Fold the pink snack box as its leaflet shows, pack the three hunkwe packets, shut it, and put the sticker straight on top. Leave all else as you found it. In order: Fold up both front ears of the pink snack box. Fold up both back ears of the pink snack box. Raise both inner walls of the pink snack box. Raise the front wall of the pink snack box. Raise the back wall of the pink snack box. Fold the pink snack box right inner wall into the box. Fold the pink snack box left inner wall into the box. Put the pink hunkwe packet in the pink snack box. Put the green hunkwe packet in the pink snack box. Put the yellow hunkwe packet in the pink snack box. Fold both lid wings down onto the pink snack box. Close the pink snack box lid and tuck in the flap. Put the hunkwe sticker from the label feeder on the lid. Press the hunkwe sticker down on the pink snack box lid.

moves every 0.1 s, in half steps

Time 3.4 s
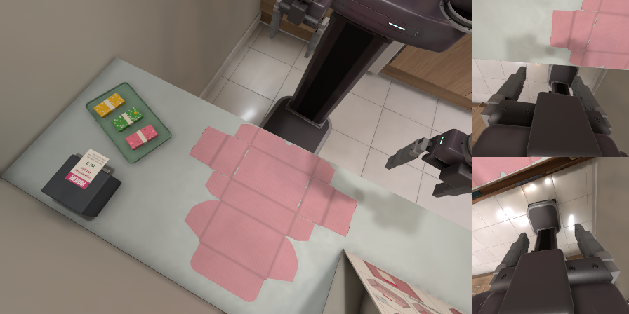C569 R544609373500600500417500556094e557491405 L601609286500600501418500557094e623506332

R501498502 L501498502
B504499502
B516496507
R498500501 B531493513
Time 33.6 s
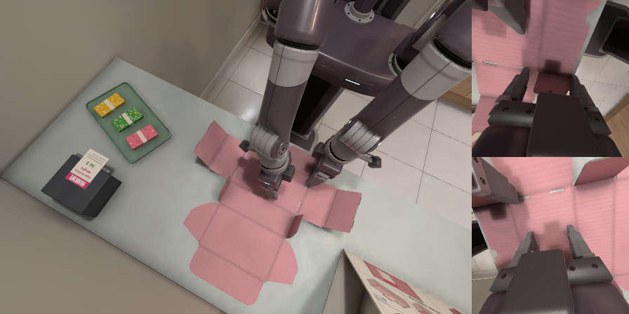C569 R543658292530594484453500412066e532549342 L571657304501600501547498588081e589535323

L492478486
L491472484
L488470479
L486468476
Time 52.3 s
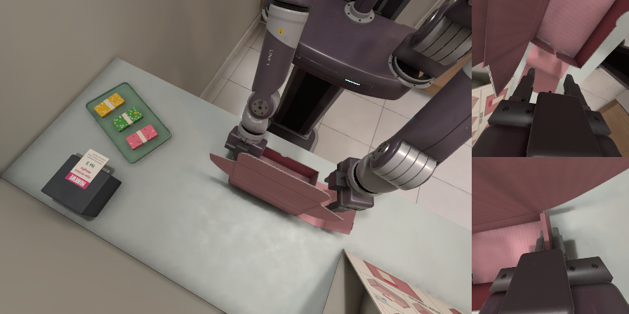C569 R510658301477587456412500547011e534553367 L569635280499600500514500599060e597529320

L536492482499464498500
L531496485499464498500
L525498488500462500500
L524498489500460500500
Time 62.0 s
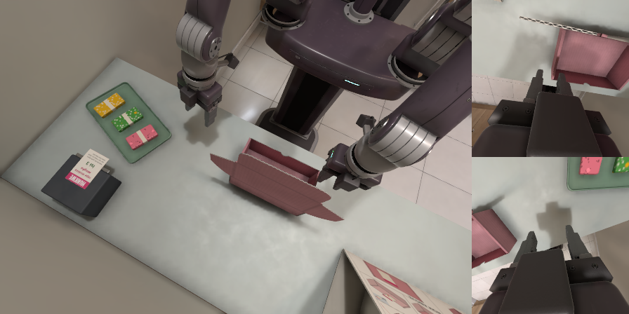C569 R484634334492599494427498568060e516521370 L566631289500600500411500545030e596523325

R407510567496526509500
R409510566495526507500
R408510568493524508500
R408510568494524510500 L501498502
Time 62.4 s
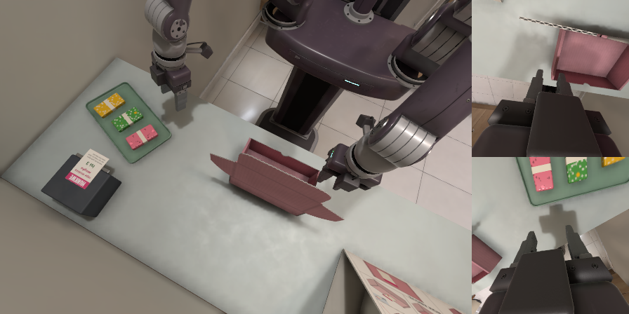C569 R465636348486599491440499580060e506523377 L566631289500600500411500545030e596523325

R407508567494526510500
R409510566496526509500
R407510567496526509500
R414508563496524509500
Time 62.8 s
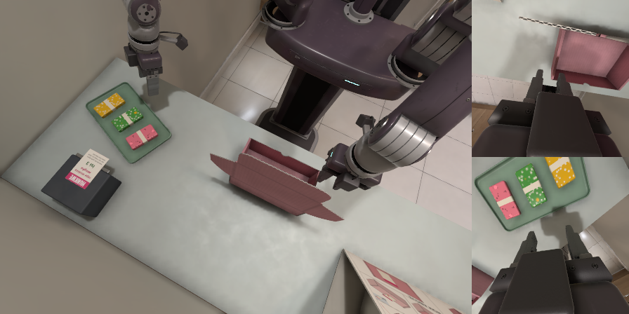C569 R446639361480597490456500590060e496527384 L565631289500600500411500545030e596523325

R427506553495520507500
R452504537497514506500
R479500516
hold
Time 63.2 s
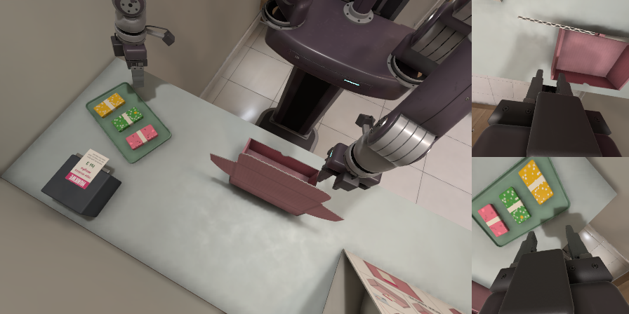C569 R437640367476597490463500593060e491529388 L565631289500600500411500545030e596523325

hold
hold
R501498502
hold
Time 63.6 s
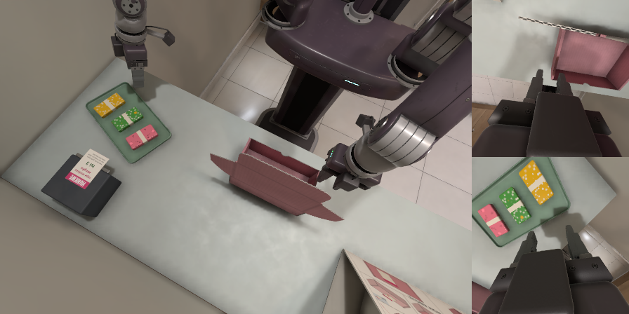C569 R437640367476597490463500593060e491529388 L565631289500600500411500545030e596523325

L504500500
hold
hold
hold
hold
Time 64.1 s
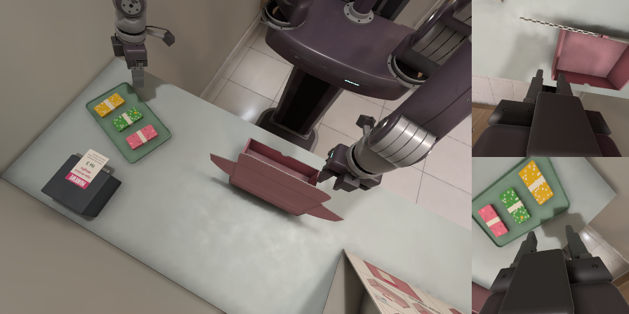C569 R437640367476597491463500593060e491529388 L566631289500600500411500545030e596523325

B500499507
B500497522
B500495540
B500493554
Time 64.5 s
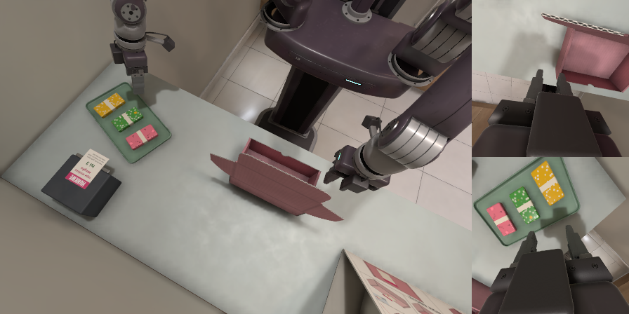C569 R438640361476597489459500591060e491529382 L569631288500600500409500542030e600523326

B501492562
B501491562
B501492554
B500494540
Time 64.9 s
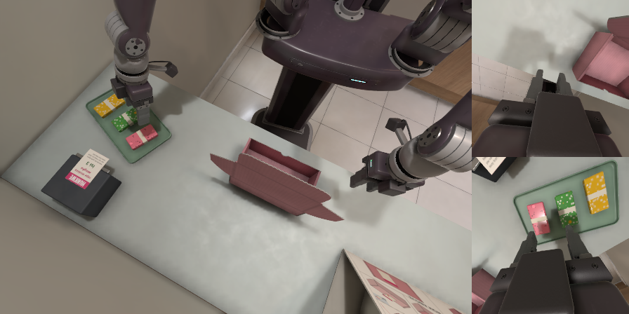C569 R444640334479597485443500582060e492529367 L587631287500600500403500524030e609523329

L503498503 B500498521
hold
hold
hold
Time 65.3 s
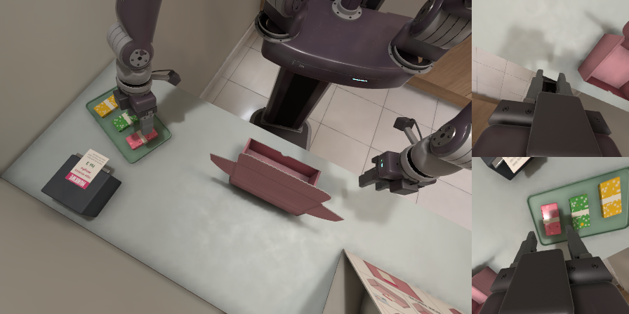C569 R446639329479597485440500580060e493529363 L591631287500600500402500520030e611523330

hold
E496500
E477498
E446496
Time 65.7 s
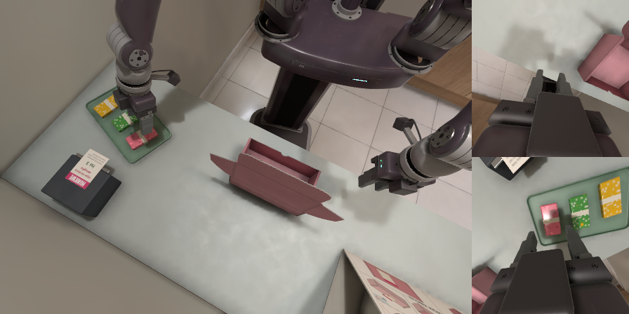C569 R446640329479597485440500580060e493529363 L591631287500600500402500520030e611523330

E412493
E387491
E377490
E387491
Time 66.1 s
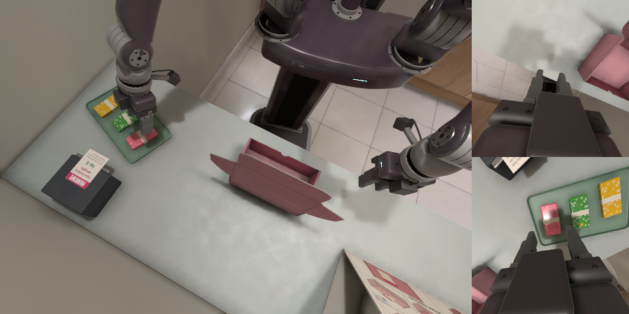C569 R446640329479597484440500580060e493529363 L591631287500600500402500520030e611523330

E413493
hold
hold
hold
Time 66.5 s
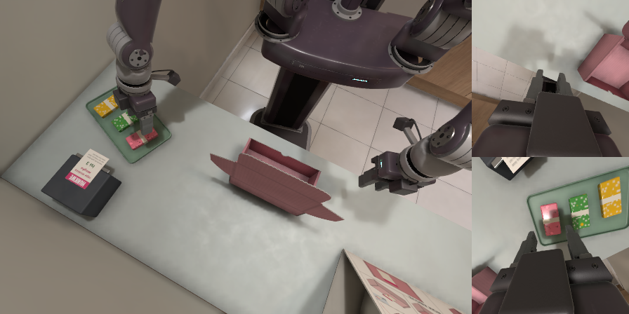C569 R446640329479597484440500580060e493529363 L591631287500600500402500520030e611523330

hold
hold
hold
hold
R497518501
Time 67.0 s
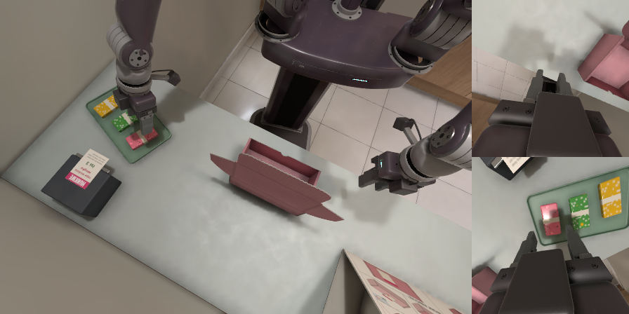C569 R446640329479597484440500580060e493529363 L591631287500600500402500520030e611523330

R492540497
R487558494
R487562494
R489552495
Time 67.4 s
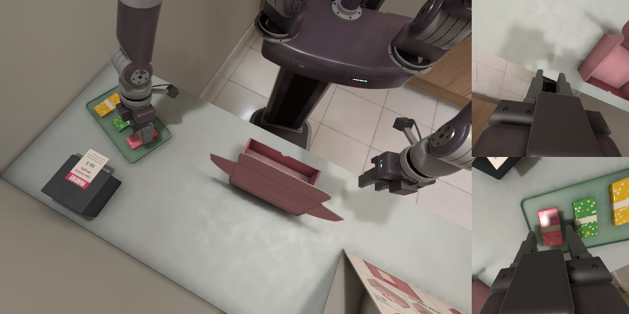C569 R443652327480597485440500580060e487537359 L591631287500600500402500520030e611523330

R493536496
R498526496
R499520497
R500510500
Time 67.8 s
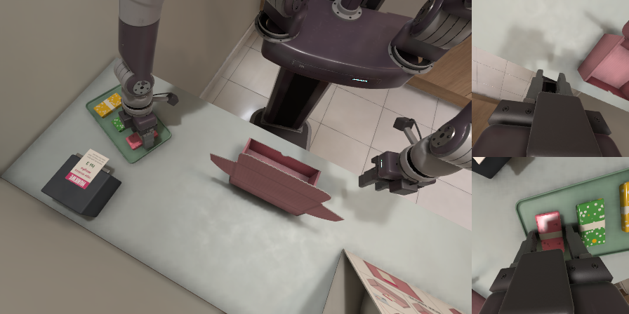C569 R442658327479597485440500580060e484543357 L591631287500600500402500520030e611523330

hold
hold
R500498500500500500497
hold
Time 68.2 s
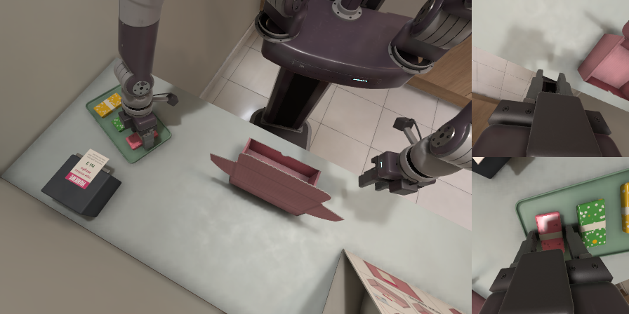C569 R442658326480597485440500580057e483543357 L591631287500600500402500520030e611523330

hold
R501498503499500502497
hold
R503498502500500500497
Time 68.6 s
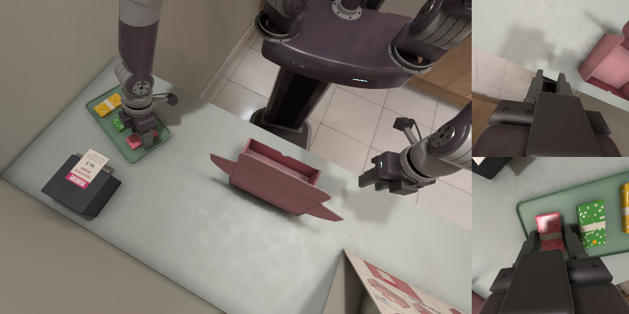C569 R442658326479597484440500580054e483543357 L591631287500600500402500520030e611523330

hold
R502498501500500500497
hold
hold
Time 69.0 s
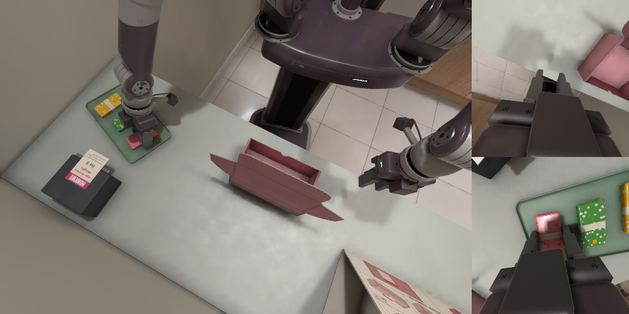C569 R442658327480597484440500580048e483543357 L591631287500600500402500520030e611523330

R502498501500500500497
hold
R502498501500500500497
hold
R502498501499500502497
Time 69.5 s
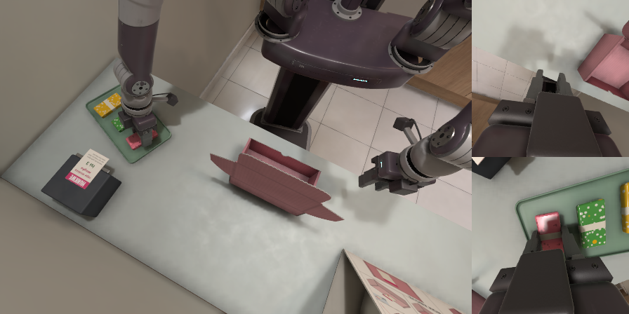C569 R442658326480597484440500580044e483543357 L591631287500600500402500520030e611523330

hold
R502498501500500500497
hold
R502498501500500500497
R503494502
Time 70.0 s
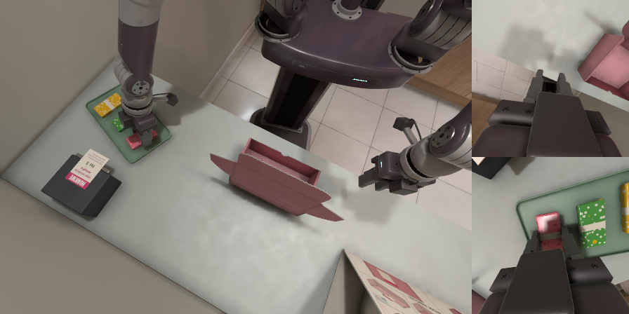C569 R442658326480597484440500580043e483543357 L591631287500600500402500520030e611523330

R506478506500500500497
R511456509
R517436511
R524424511
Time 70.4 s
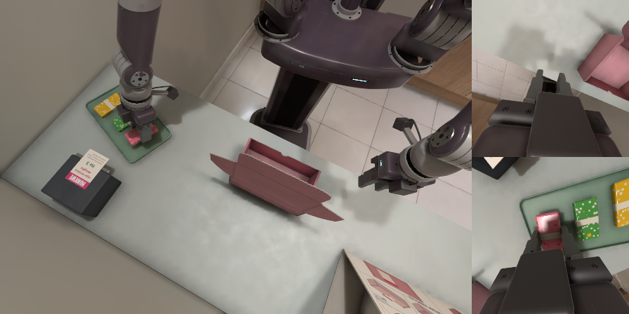C569 R443650328480597484440500580043e487537360 L591631287500600500402500520030e611523330

R544428506500496500500
R570438499500494500500
R592456489500490500500
R604470481500488500500
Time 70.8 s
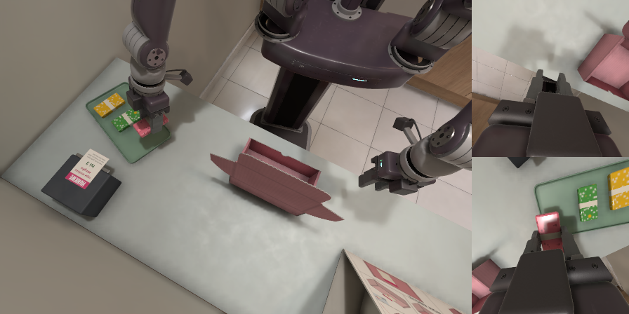C569 R456638327479596483436500577043e498526363 L591631287500600500402500520030e611523330

R610478480501488498500
R613480479501488498500
R613480479499488497500
R613480479499488497500
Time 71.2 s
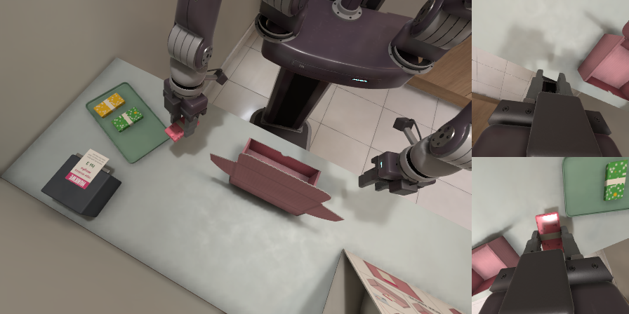C569 R478634323481596482430500571043e512519363 L591631287500600500402500520030e611523330

R613482479499488497500
R613482479500488500500
R613482479500486500500
R613484479499486497500
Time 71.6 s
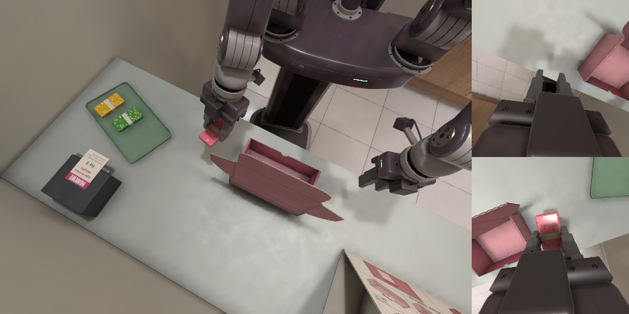C569 R500630319482596480424499565043e525515364 L591631287500600500402500520030e611523330

R613486475499484497500
R611490471499482497500
R608496461499484497500
R603504454499488497500
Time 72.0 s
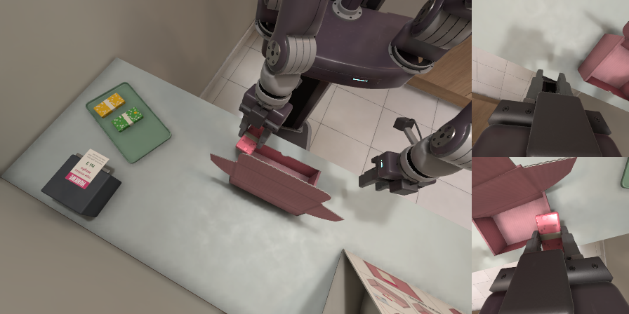C569 R522627312485596478417499556043e535515364 L591631287500600500402500520030e611523330

R597512442501490498500
R589518435501490498500
R583522430499490497500
R576524430498490499500
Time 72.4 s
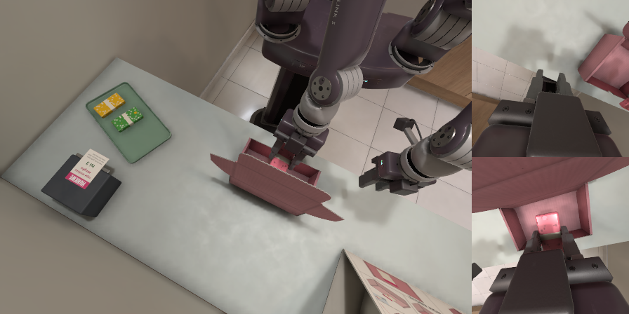C569 R540631299486597478414499551043e543520354 L591631287500600500402500520030e611523330

R562522440498490499500
R548518453498492499500
R528510473
hold
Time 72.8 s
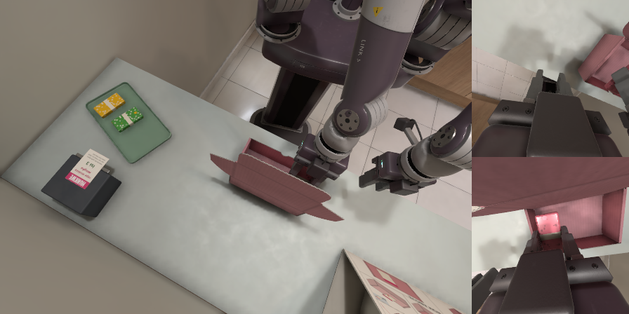C569 R550634289487597477411499546043e548526346 L591631287500600500402500520030e611523330

R502498501
R501498503498498499500
R501498503
hold
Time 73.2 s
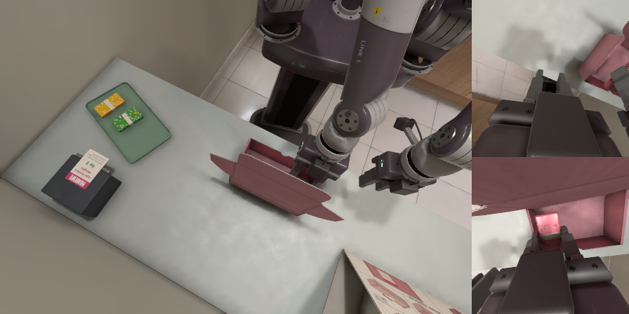C569 R550634289488596477411500545043e548526346 L591631287500600500402500520030e611523330

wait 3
R499498504
hold
R501498503
hold
hold
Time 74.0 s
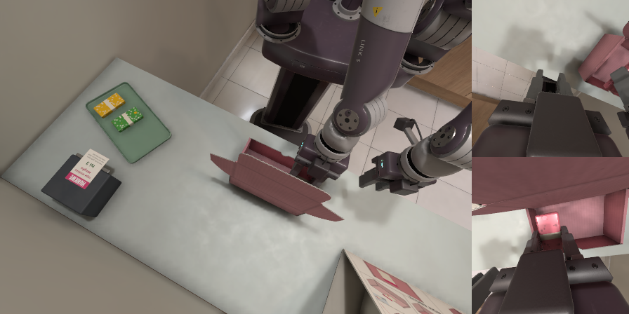C569 R550634289488596477411500545043e548526346 L591631287500600500402500520030e611523330

R497520498500500500496
R493544496
R493562496
R497568498
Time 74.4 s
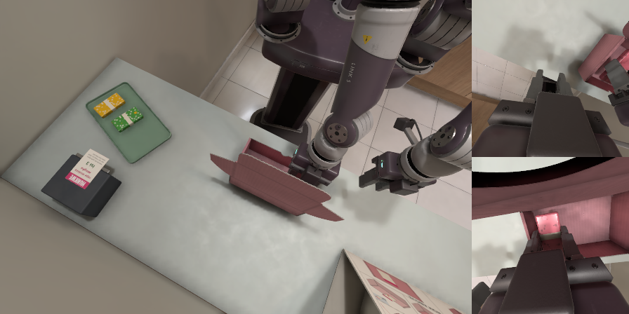C569 R549644288488597477411500546042e549531341 L591631287500600500402500520030e611523330

R500566500
R501556503
R502540504
R501528503
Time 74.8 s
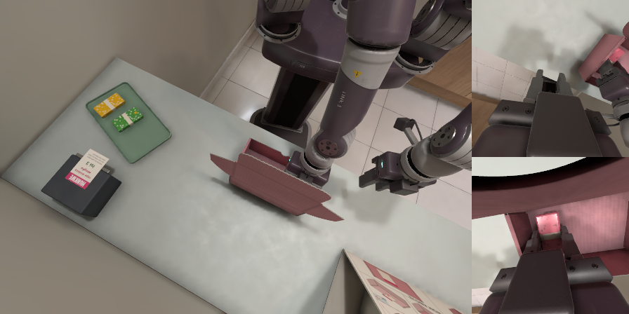C569 R549655287488596477411500546042e550539335 L591631287500600500402500520030e611523330

R501520503
R501518503501500498510
R499512502501500498507
R499504502
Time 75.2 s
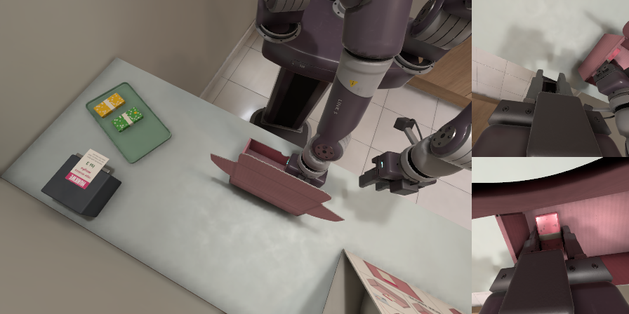C569 R549658288488597477411500546050e550542333 L591631287500600500402500520030e611523330

hold
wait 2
R501478503
R501452503
R501428503
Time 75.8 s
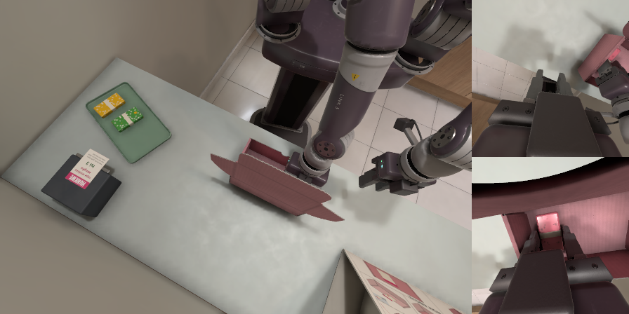C569 R549654287489597477411500546049e550538335 L591631287500600500402500520030e611523330

R497418508499500502511
R483414515
R464422524500502500500
R435450536500506500500
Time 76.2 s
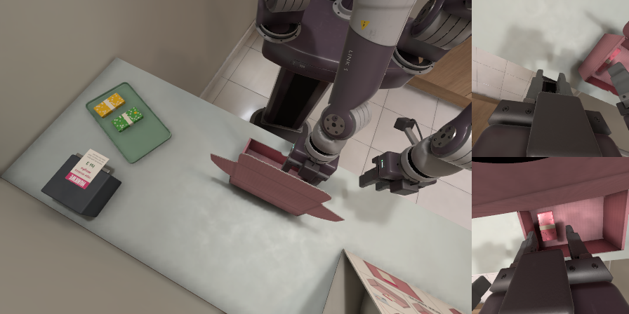C569 R546637290488596476411500546060e546527345 L591631287500600500402500520030e611523330

R411478546500510500500
R398494552502510501500
R396498555502510501500
R396496555502510501500
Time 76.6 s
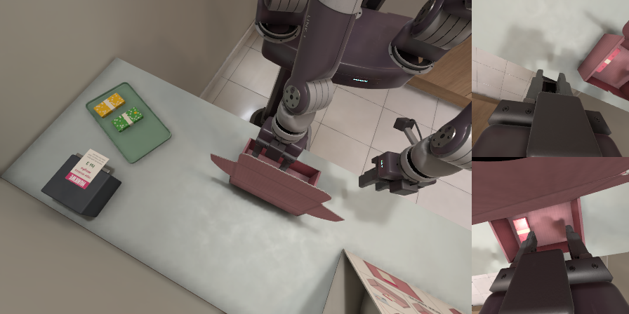C569 R527635300487597477414501551060e536522352 L591631287500600500402500520030e611523330

R396494555502510501500
R397494554502510501500
R397496554501510503500
R397496554501512503500
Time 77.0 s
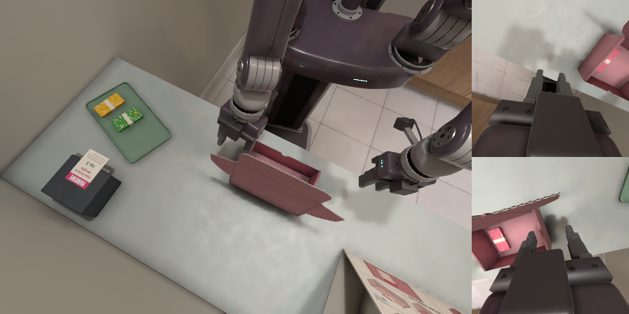C569 R506634311486597478418501557060e525519357 L591631287500600500402500520030e611523330

R396494555502512501500
R395496552502512501500
R395498552501512503500
R392500553501510503500
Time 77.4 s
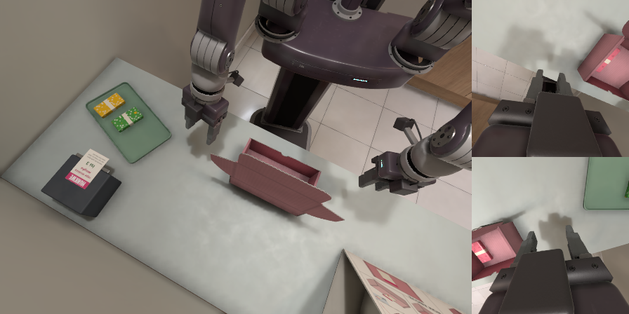C569 R487634320485597480422501563060e514519362 L591631287500600500402500520030e611523330

R392504553502510501500
R394508554502510501500
R395512552501508503500
R395514552501508503500
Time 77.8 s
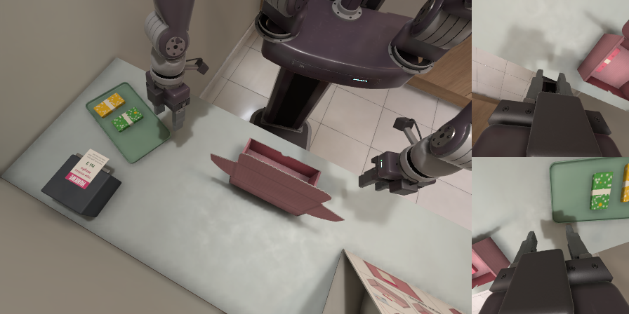C569 R463636331483597481427501568060e502522367 L591631287500600500402500520030e611523330

R396514551501510503500
R398514552502510501500
R402514550502510501500
R414514541501510503500
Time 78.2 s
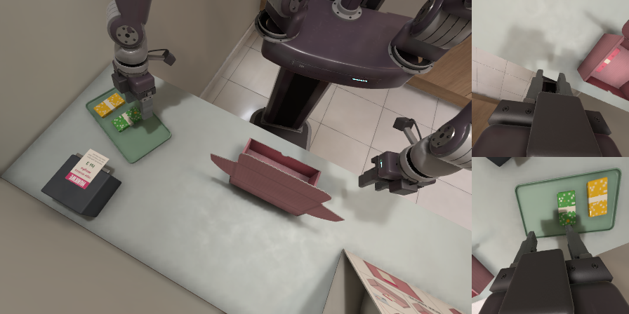C569 R442639340482597482431501573060e490529371 L591631287500600500402500520030e611523330

R432510534501508503500
R462504520
hold
R501498503
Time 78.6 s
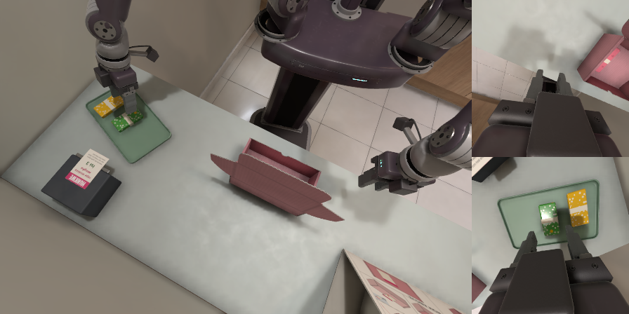C569 R432641345481597483434500575060e485532373 L591631287500600500402500520030e611523330

hold
hold
hold
hold
R503498499
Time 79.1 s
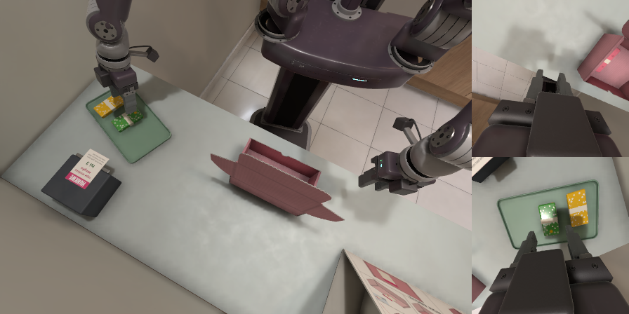C569 R432641345481597483434500575060e485532373 L591631287500600500402500520030e611523330

hold
hold
R503496502
hold
R500508500
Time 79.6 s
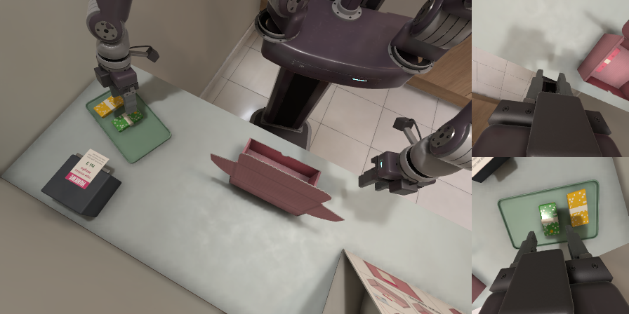C569 R432640344481597483434500575060e485532373 L591631287500600500402500520030e611523330

R496528495
R492546490
R491554489
R492552490
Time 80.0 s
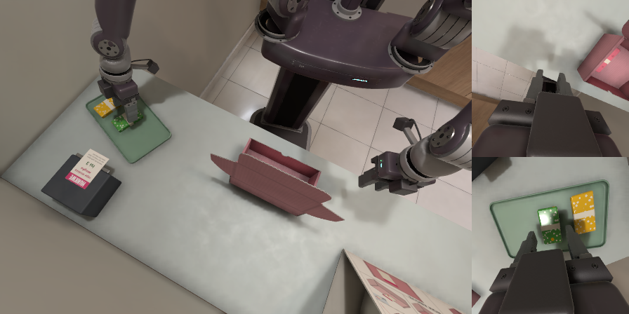C569 R430651342481597483434500575060e480539370 L591631287500600500402500520030e611523330

R494540494
R496528495
R498520496
R501514498
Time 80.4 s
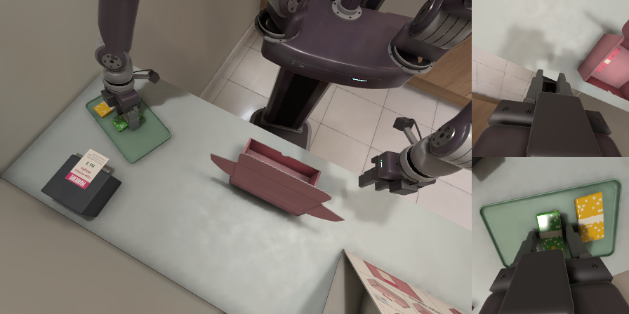C569 R429657341481597483434500575060e477544368 L591631287500600500402500520030e611523330

R500504500
hold
hold
R503498502500500500497
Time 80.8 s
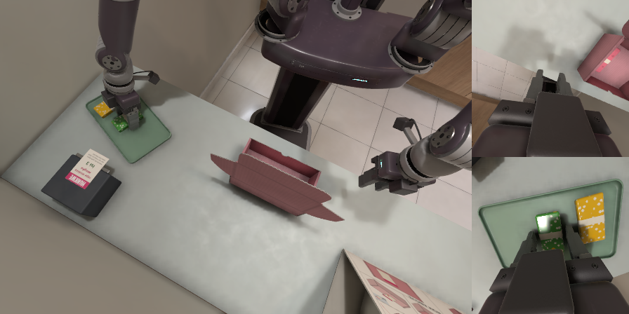C569 R429657341481597483434500575060e477545368 L591631287500600500402500520030e611523330

hold
R502498501500500500497
hold
R502496501500500500497
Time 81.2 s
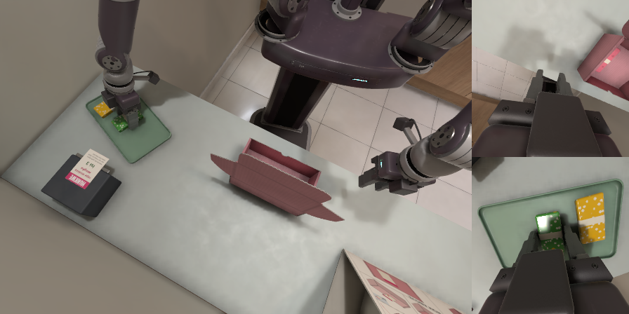C569 R429658341481597483434500575051e477545368 L591631287500600500402500520030e611523330

hold
R503498502500500500497
hold
R502498501499500502497
